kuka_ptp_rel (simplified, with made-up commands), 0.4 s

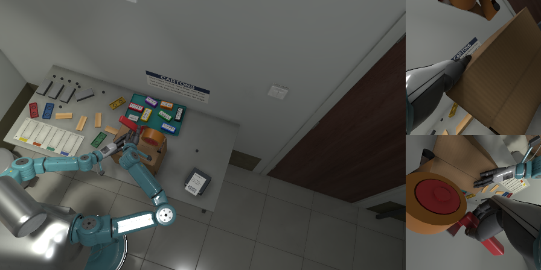R joints 68 72 -50 124 56 -57 -96, 554 -310 409, 99 -14 -4, 6 60 -80, 16, tips 14 31 124, 21 63 125, 4 62 126. L joints 60 -2 -85 74 -3 -45 70, 526 -181 135, 37 -27 -89, -74 50 -46, 29, tips 54 -104 74, 27 -143 97, 4 -153 102. Torso joints 349. Base. Camera -32 -604 1758, 41 -2 -91, 13 -99 8

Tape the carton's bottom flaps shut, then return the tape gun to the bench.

R: PTP_REL {A1 -0.33, A2 0.40, A3 -0.14, A4 0.22, A5 -0.32, A6 0.48, A7 -0.24}
R: GRIP(0.5)
R: SET_thumb({thumb_x 1.2, thumb_y -0.4, thumb_z -0.8})
R: SET_index({index_x 0.1, index_y -0.8, index_z -1.0})
L: GRIP(24.9)
L: SET_thumb({thumb_x 1.0, thumb_y -0.1, thumb_z 0.1})
